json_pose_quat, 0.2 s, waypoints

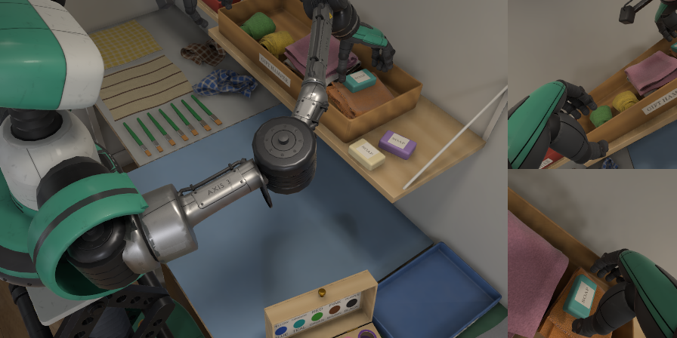R 660 -70 446, 5 -11 -99, 99 -9 6, 77, tips 15 1 125, 21 93 125, 4 93 125, -13 93 121, -27 93 108. L 455 194 520, 43 0 -90, -90 1 -43, 49, tips 15 -15 124, 21 -79 125, 4 -79 126, -13 -80 121, -28 -82 109. Base. Camera -26 -653 1092, 38 55 -75, 83 -56 1
{"right": {"position": [0.660, -0.070, 0.446], "rotation": [0.056, 0.738, 0.672, -0.020], "gripper": 0.077, "thumb": [0.015, 0.001, 0.125], "index": [0.021, 0.093, 0.125], "middle": [0.004, 0.093, 0.125], "ring": [-0.013, 0.093, 0.121], "little": [-0.027, 0.093, 0.108]}, "left": {"position": [0.455, 0.194, 0.520], "rotation": [0.157, -0.685, 0.694, -0.158], "gripper": 0.049, "thumb": [0.015, -0.015, 0.124], "index": [0.021, -0.079, 0.125], "middle": [0.004, -0.079, 0.126], "ring": [-0.013, -0.080, 0.121], "little": [-0.028, -0.082, 0.109]}, "base": [0.000, 0.000, 0.000]}

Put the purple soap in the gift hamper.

{"right": {"position": [0.658, -0.072, 0.462], "rotation": [0.058, 0.733, 0.677, -0.024], "gripper": 0.075, "thumb": [0.015, 0.002, 0.124], "index": [0.021, 0.092, 0.125], "ring": [-0.012, 0.093, 0.121], "little": [-0.028, 0.094, 0.108]}, "left": {"middle": [0.004, -0.079, 0.125]}}
